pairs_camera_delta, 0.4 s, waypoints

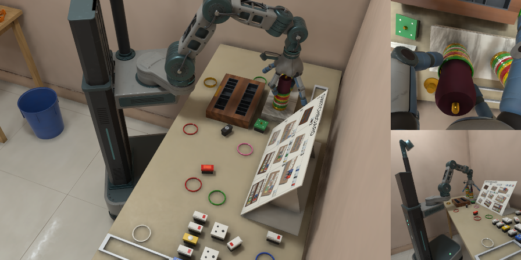R 346 -166 1503, 0 67 74, 84 -40 36, 60, tips 0 -40 157, 114 0 146, 0 40 157, -114 0 146. Base. Camera 1134, 0 -67 -74

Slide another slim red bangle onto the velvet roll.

position x=+0 y=-5 z=-6 grip=+4 thumb thumb_x=+0 thumb_y=-1 thumb_z=+0 index index_x=+9 index_y=+0 index_z=-7 middle middle_x=+0 middle_y=+1 middle_z=+0 ring ring_x=-9 ring_y=+0 ring_z=-6 | base forward=+0 left=+0 turn_left=+0.0
